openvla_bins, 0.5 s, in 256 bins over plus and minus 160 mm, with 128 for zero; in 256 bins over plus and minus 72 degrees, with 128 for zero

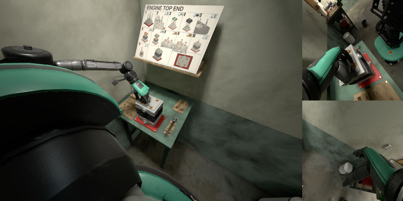R 578 179 28, 1 70 71, 68 -52 51, 96, tips 15 -12 123, 21 106 124, 4 106 125, -13 107 122, -28 104 102. L -57 11 629, 2 70 72, -82 -41 41, 2, tips 18 -34 106, 18 -57 108, 7 -44 66, -10 -41 58, -21 -40 53. Base. Head 43 45. Camera 642, -1 -70 -71

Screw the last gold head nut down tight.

128 128 128 128 128 128 255 128 128 128 128 128 128 128 128 128 128 128 128 128 128 128 128 129 128 129 187 188 0 128 128 128 128 128 128 128 127 127 127 127 128 128 128 127 128 128 128 128 128
